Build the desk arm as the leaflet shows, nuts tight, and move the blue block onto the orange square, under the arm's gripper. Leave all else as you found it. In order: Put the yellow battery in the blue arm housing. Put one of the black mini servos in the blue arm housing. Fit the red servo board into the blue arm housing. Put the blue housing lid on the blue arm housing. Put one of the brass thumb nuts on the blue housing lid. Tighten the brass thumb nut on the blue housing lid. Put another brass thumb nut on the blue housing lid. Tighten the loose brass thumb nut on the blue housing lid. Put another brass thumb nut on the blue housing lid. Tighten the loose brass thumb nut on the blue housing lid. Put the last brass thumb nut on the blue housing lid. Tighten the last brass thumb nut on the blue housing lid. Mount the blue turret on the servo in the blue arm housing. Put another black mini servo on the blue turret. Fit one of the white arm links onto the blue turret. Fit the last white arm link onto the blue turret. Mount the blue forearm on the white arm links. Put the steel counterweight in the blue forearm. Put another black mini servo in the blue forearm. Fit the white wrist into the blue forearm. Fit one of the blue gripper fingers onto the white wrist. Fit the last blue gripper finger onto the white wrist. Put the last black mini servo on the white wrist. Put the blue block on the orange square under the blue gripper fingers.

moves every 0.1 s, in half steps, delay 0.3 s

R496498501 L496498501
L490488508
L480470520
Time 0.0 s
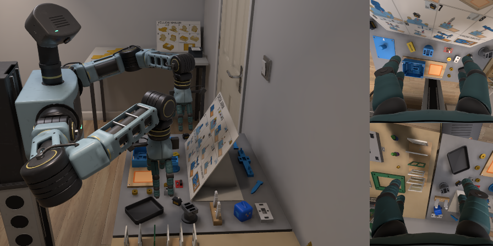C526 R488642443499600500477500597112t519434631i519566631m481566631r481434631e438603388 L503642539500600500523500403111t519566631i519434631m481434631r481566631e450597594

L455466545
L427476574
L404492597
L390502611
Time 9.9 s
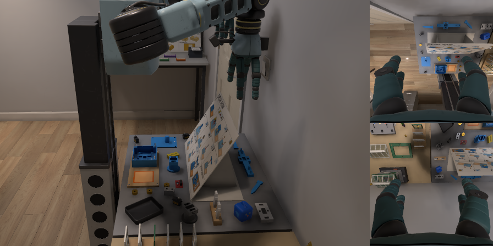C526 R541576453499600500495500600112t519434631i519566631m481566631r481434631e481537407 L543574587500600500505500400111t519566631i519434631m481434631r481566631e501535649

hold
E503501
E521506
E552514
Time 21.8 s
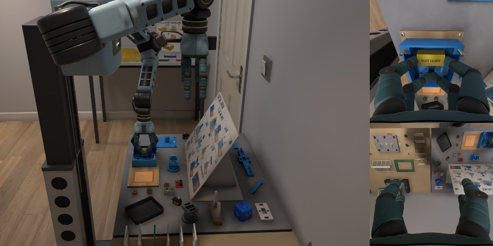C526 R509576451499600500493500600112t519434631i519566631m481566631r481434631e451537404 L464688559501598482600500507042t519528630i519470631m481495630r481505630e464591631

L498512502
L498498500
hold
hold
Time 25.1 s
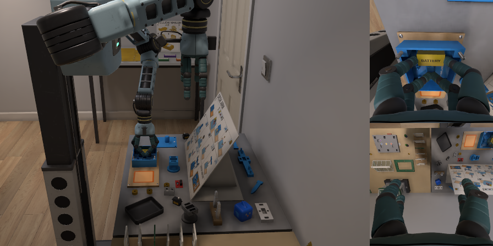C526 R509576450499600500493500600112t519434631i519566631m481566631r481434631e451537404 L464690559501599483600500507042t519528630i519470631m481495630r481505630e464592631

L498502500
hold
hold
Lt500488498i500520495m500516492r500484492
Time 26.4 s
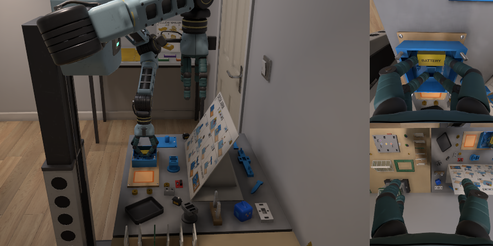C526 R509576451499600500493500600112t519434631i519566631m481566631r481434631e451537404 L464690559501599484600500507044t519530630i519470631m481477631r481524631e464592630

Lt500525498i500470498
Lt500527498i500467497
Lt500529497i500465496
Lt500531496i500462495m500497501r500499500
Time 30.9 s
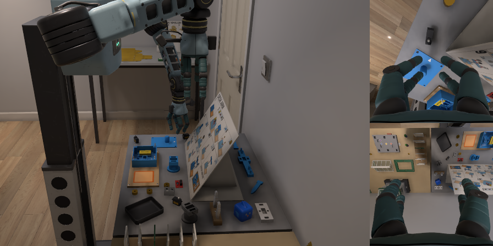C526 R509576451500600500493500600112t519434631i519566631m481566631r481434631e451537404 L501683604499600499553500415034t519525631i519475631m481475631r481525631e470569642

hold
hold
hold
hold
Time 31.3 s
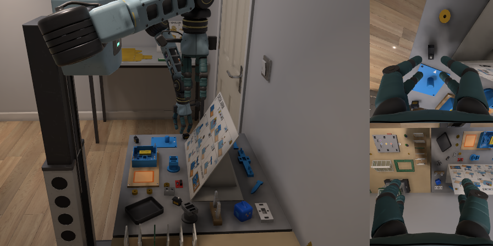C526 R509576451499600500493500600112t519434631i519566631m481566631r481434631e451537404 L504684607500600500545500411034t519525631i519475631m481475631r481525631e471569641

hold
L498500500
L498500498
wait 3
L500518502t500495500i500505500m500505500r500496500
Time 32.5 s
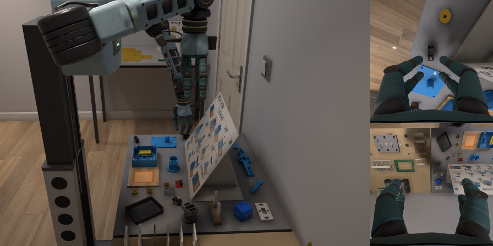C526 R509576451499600500493500600112t519434631i519566631m481566631r481434631e451537404 L504687607500600500545500411026t519521631i519478631m481478631r481522631e472572639

Lt500495500i500505500m500505500r500496500
Lt500495500i500505500m500505500r500496500
Lt500495500i500505500m500505500r500496500
Lt500500499i500500499m500505500r500496500
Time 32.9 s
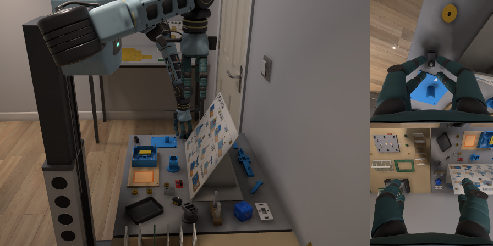C526 R509576451499600500493500600112t519434631i519566631m481566631r481434631e451537404 L504692607500600500545500411015t519515631i519484631m481484631r481518631e473574637

Lt500500499i500500499m500505500r500496500
Lm500505500r500496500
Lm500505500r500501500
Lm500501500r500499500
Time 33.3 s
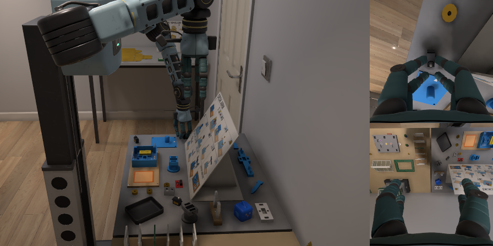C526 R509576451499600500493500600112t519434631i519566631m481566631r481434631e451537404 L504692607500600500545500411012t519513631i519485631m481489631r481513631e473574637

Lt500493497i500511496m500509495r500491496
Lt500487495i500520492m500517490r500481491
Lt500484492i500525487m500522486r500477487
Lt500485493i500524488m500520488r500480489
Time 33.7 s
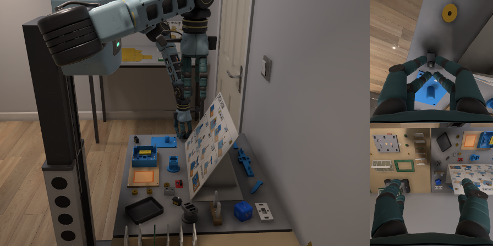C526 R509576451499600500493500600112t519434631i519566631m481566631r481434631e451537404 L504692607500600500545500411012t519513631i519485631m481493631r481512631e473574637

Lt500485493r500480489
hold
hold
L496466496500494500500
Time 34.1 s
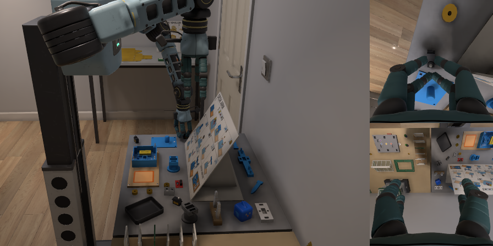C526 R509576451499600500493500600112t519434631i519566631m481566631r481434631e451537404 L504692607500600500545500411008t519511630i519487630m481497629r481507629e473574637

L491434489500486500500
L471414460500472500500
L450416431500458500500
L430434401500446500500
L419450385500440502500e502510494
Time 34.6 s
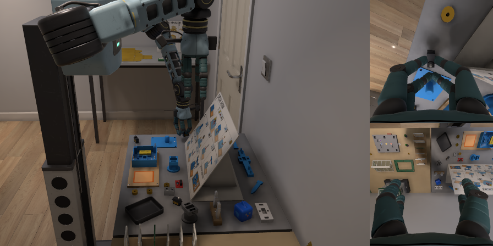C526 R509576451499600500493500600112t519434631i519566631m481566631r481434631e451537404 L503685605500600500550500414008t519511630i519487630m481497629r481507629e471570641

L414464376500438502500
L414468372500438502500
L412472372500438502500
L412472372500438502500
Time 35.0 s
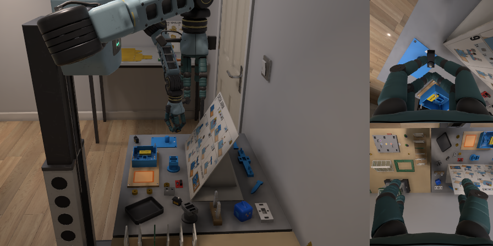C526 R509576451499600500493500600112t519434631i519566631m481566631r481434631e451537404 L492676589500600500573500432008t519511630i519487630m481497629r481507629e469570642

L410474374500438502500
L412478374500438502500e519570429
L416504380500438502500
L425534391500440500500
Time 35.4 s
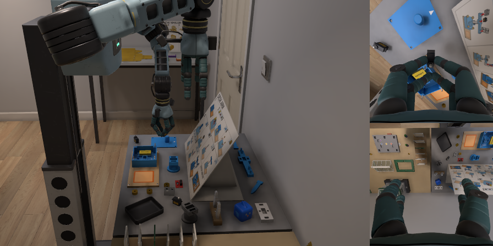C526 R509576451499600500493500600112t519434631i519566631m481566631r481434631e451537404 L479672569499600501591502460008t519511630i519487630m481497629r481507629e472579635

L443572420500442502500
L463590449498448500500
L481574477498464500500
L490546493498480500500
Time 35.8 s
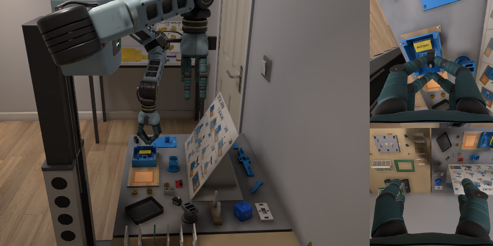C526 R509576450499600500493500600112t519434631i519566631m481566631r481434631e451537404 L467675552498600501600502491008t519511630i519487630m481497629r481507629e472592622

hold
hold
hold
hold
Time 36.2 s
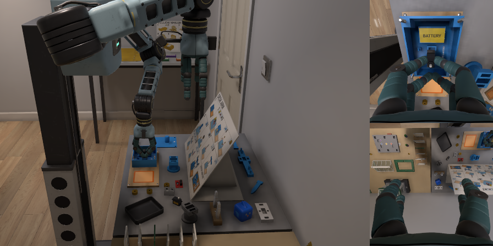C526 R509576450499600500493500600112t519434631i519566631m481566631r481434631e451537404 L465684549497600500600503506008t519511630i519487630m481497629r481507629e469597618

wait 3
L500498504
hold
hold
L498500502
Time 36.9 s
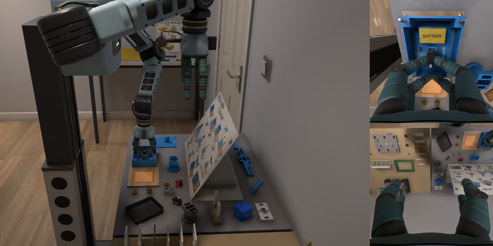C526 R509576450499600500493500600112t519434631i519566631m481566631r481434631e451537404 L465685549497600500600503507008t519511630i519487630m481497629r481507629e469598618

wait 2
L498502502
L498504502
L500508504
L498510502
L498514502
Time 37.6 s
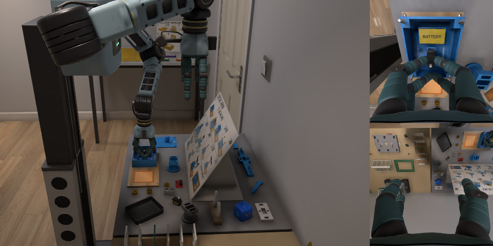C526 R509576450499600500493500600112t519434631i519566631m481566631r481434631e451537404 L465685549497600500600503507008t519511630i519487630m481497629r481507629e469597618

L498514502
L500516504
L500514502
L498514502
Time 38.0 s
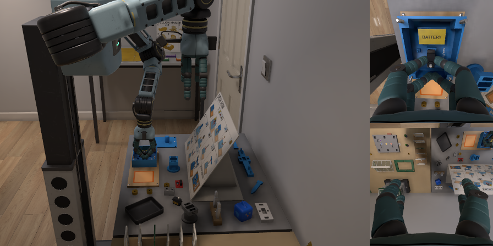C526 R509576450499600500493500600112t519434631i519566631m481566631r481434631e451537404 L465687549497600500600503507008t519511630i519487630m481497629r481507629e468598618

L498510502
hold
hold
hold
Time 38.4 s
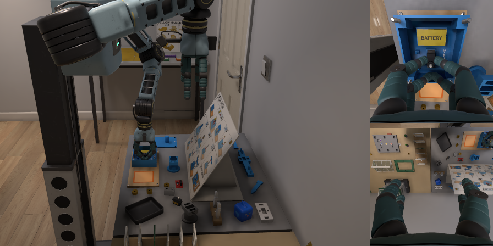C526 R509576450499600500493500600112t519434631i519566631m481566631r481434631e451537404 L465689549497600500600503507008t519511630i519487630m481497629r481507629e468599617

Lt500490496i500518492m500514492r500486493
Lt500497499i500505498m500504498r500496498
Lt500501500i500499500m500499500r500501500
Lt500503500i500497500m500497500r500503500
Lt500505500i500495500m500494500r500506500
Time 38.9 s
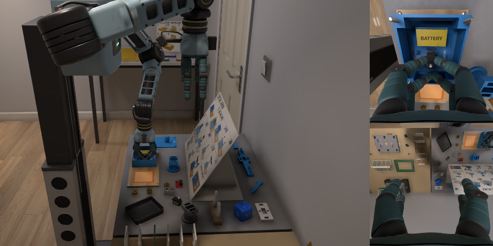C526 R509576450499600500493500600112t519434631i519566631m481566631r481434631e451537404 L465690549497600500600503507008t519511630i519487630m481497629r481507629e468599617

Lt500507500i500494500m500489501r500507501
Lt500504500i500496500m500489501r500507501
Lt500502500i500499500m500491501r500506501
Lt500500501m500495501r500504501
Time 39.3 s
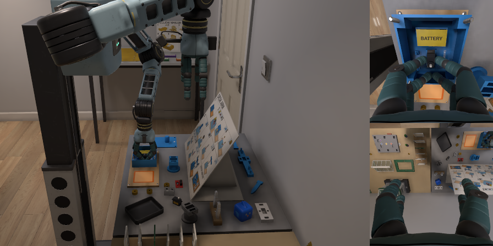C526 R509576450499600500493500600112t519434631i519566631m481566631r481434631e451537404 L465690549497600500600503507016t519516630i519483631m481492629r481512629e468599617

hold
Lr500503501
Lm500499500r500503501
Lr500504501
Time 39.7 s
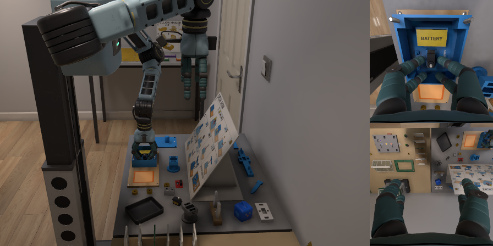C526 R509576450499600500493500600112t519434631i519566631m481566631r481434631e451537404 L465690549497600500600503507022t519519631i519481631m481482631r481517630e468599617

hold
Lr500504501
L500494502500502500500t500507500i500493500m500493500r500512501
L500470500498518500500t500512500i500489500m500488500r500519500
L502448500498538500500r500521500e531470512
L506436496494570500500m500491500r500518499e548456509
L510438493492598501500r500514499
L517448487492618503500m500498500r500507500
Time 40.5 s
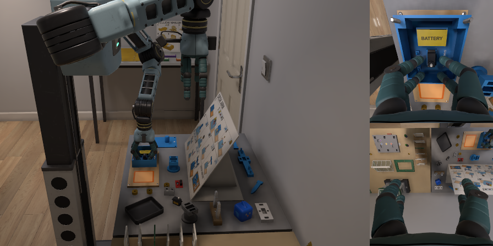C526 R509576450499600500493500600112t519434631i519566631m481566631r481434631e451537404 L465687549497600500600503503037t519527631i519474631m481475631r481526631e469597618

L523456479492628505500r500497501
L532470474494630506500m500501500r500492501
L538480470493632508500r500491501e568448444
L542492467493630508500r500494500e563452432
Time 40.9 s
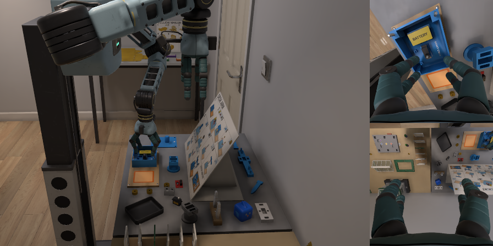C526 R509576450499600500493500600112t519434631i519566631m481566631r481434631e451537404 L466679548497600497592502462044t519531631i519470631m481469631r481540630e476591618

L544500465495630510500
L544506465497630510500
L544508465499630510500
L544510465499632510500
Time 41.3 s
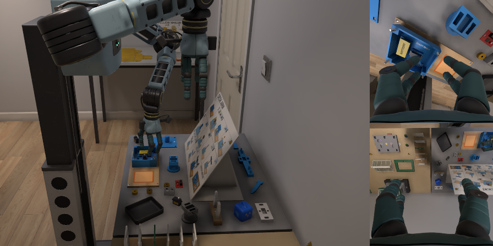C526 R509576450499600500493500600112t519434631i519566631m481566631r481434631e451537404 L472675544491600498546502411045t519531631i519470631m481469631r481532631e486584611

L542512465501632510500
L542512465503632510500
L543512463505630508500
L541512463506630506500
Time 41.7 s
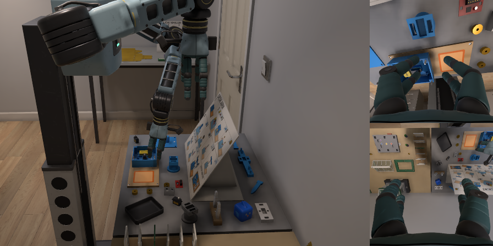C526 R509576450499600500493500600112t519434631i519566631m481566631r481434631e451537404 L479677538486599506478502403045t519531631i519470631m481470631r481531631e492579598

L541512463508630505500e483518429
L540512465508632505500e471538448
L540512465510632503500e467544460
L538512466510630501500e466542466
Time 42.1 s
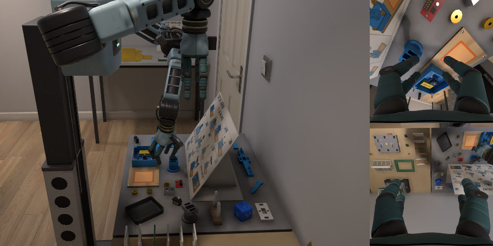C526 R509576450499600500493500600112t519434631i519566631m481566631r481434631e451537404 L486679532490598518415501447045t519531631i519470631m481470631r481531631e492578581

L538514466510630497500e468538472
L538514466508630495500e473530478
L538514466509632493500e479524489
L538512468507632492500e488512493
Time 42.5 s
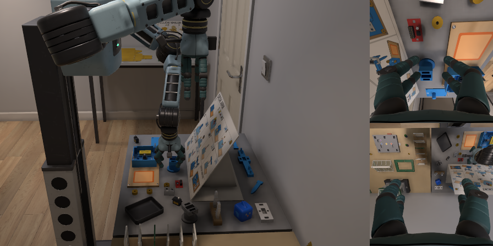C526 R509576450499600500493500600112t519434631i519566631m481566631r481434631e451537404 L493681526504597525401500515045t519531631i519470631m481470631r481531631e487585575

L538512468507632490500e498498496
L540512471505632490500e510486499
L538512472505622490500
L525508482503588492500
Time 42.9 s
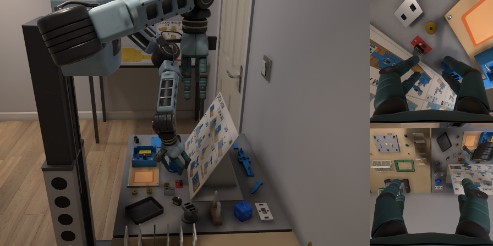C526 R509576450499600500493500600112t519434631i519566631m481566631r481434631e451537404 L500684521523595520434500575045t519531631i519470631m481470631r481531631e485588573

hold
hold
L500500500
hold
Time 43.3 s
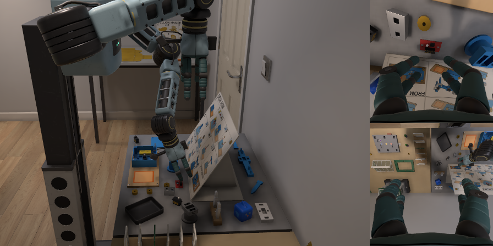C526 R509576450499600500493500600112t519434631i519566631m481566631r481434631e451537404 L506685516535594504488500599045t519531631i519470631m481470631r481531631e487585573

hold
hold
L500516502t500495500i500504500m500505500r500495500
L500532500
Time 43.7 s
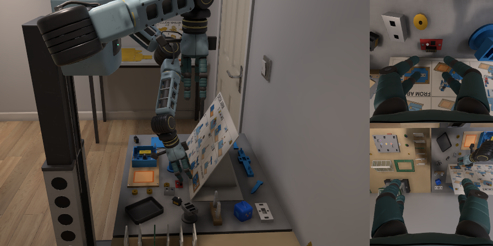C526 R509576450499600500493500600112t519434631i519566631m481566631r481434631e451537404 L506686516536593503493500600045t519531631i519470631m481470631r481531631e487585573

L500542500t500495500i500505500r500495500
L498540502t500495500i500504500m500505500r500495500
L498528502t500495500i500504500m500505500r500495500
Lt500495500i500504500r500495500
Lt500495500i500504500m500504500r500495500
